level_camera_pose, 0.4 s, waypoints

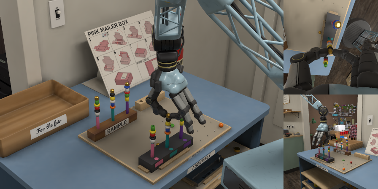R 97 750 1199, 7 100 -4, 84 -8 -54, 10, tips 0 -19 157, 30 107 171, 0 14 159, -30 94 176. Camera 919, 1 49 87, 100 -1 0
R524688550507600496584492446010t500500500i500500500m500500500r500500500

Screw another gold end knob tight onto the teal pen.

R524687550507600496584492446011t500499500i500501499m500501500
